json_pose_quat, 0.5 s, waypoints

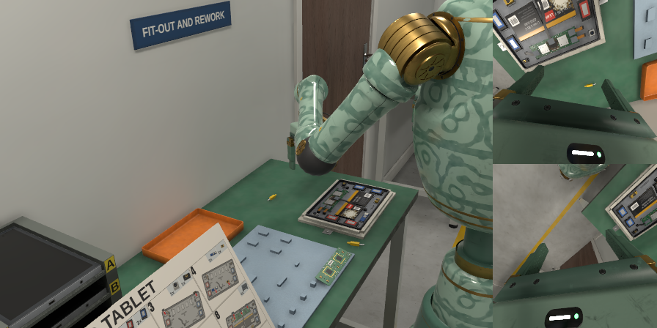R 377 -163 214, 0 0 -100, 0 100 0, 110. L 444 217 152, 0 0 -100, 0 100 0, 110. Base. Camera -638 846 717, 85 -33 -41, -39 -92 -5
{"right": {"position": [0.377, -0.163, 0.214], "rotation": [0.001, 0.000, -1.000, 0.000], "gripper": 0.110}, "left": {"position": [0.444, 0.217, 0.152], "rotation": [0.001, 0.000, -1.000, 0.000], "gripper": 0.110}, "base": [0.000, 0.000, 0.000]}

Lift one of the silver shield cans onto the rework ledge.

{"right": {"position": [0.378, -0.163, 0.213]}, "base": [0.041, -0.006, -0.101]}
